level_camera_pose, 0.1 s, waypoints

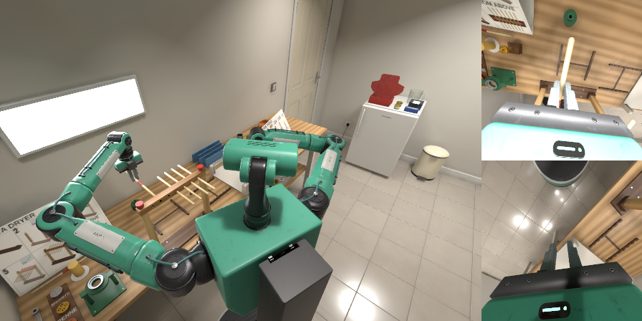R 67 734 916, 0 100 0, -99 0 -16, 22. L -522 677 803, 0 100 0, 66 0 75, 9. Base. Camera 1865, -1 59 81, 100 2 0
R517684479500600500401500484022 L369669451500600500566500575009 B500500500

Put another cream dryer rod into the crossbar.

R517684479500600500401500485022 L372669448500600499566501575008
